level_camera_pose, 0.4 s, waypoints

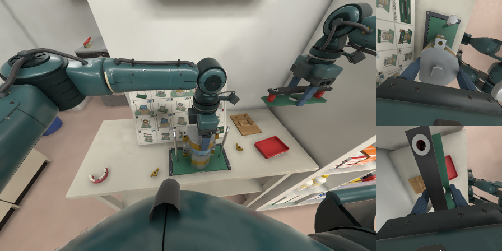R 371 255 386, 1 100 0, 11 0 -99, 52. L 45 336 276, -1 100 0, 10 0 -99, 81. Base. Head -7 46. Camera 500, 0 72 70, 100 0 0
R593564346501600500511500401052 L511584319499600500510500401081 B500500500 E500500

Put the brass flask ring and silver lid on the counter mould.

R593563346501600500511500401040 L511586319499600500510500401070 E501500
